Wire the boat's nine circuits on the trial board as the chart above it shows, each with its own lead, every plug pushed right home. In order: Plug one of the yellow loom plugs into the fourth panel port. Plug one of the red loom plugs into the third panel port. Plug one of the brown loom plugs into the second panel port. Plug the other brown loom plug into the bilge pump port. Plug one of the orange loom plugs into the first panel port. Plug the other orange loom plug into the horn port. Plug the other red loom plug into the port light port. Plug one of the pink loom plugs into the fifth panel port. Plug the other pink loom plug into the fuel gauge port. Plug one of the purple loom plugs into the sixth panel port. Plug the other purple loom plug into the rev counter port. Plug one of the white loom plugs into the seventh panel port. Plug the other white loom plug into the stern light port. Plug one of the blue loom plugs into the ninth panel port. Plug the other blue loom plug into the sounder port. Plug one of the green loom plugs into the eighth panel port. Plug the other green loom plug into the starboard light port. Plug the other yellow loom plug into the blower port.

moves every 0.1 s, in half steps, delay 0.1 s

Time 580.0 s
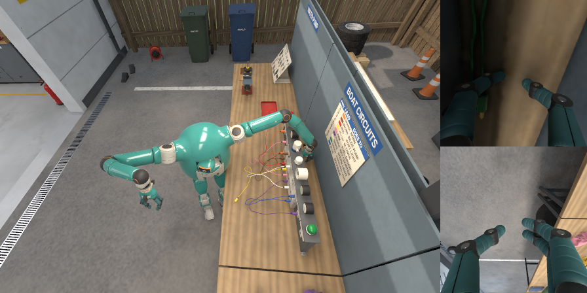C551 R393759358499598478600500497028t500477645i512522647m488522647e333725407 L644844474500600503600500500046t500523645i512478646m488442646e591736495

L511500485494500499500
L507502490496500500500
hold
L500500500
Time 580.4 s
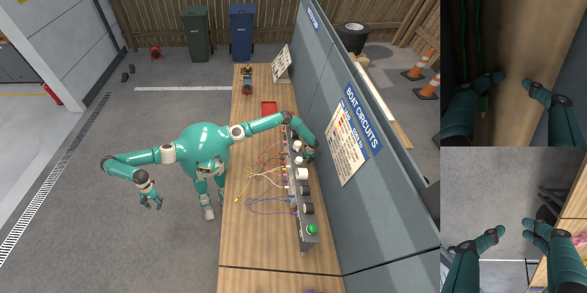C551 R393759358499598478600500497028t500477645i512522647m488522647e333725407 L645844472500600499600500500046t500523645i512478646m488442646e591737493

hold
hold
L500488500
L499476497
